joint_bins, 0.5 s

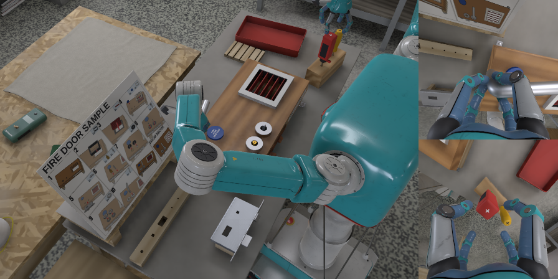R joints 97 102 -84 121 -69 89 -48, 349 -405 270, 0 1 -100, -5 -100 -1, 73, tips 0 -44 123, 43 0 123, 0 43 123, -44 0 123. L joints 101 69 -98 104 -71 70 27, 465 259 200, 2 -9 -100, 91 -40 6, 11, tips 0 18 122, 7 0 121, 0 -7 122, -19 0 122. Torso joints 440. Base. Camera -56 842 1229, 37 -47 -80, -79 -62 -1

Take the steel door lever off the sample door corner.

128 128 128 128 128 128 128 149 128 128 128 128 128 128 128 128 128 128 128 128 98 121 123 115 110 106 91 0 128 128 128 128 128 129 128 127 129 128 128 127 128 128 128 128
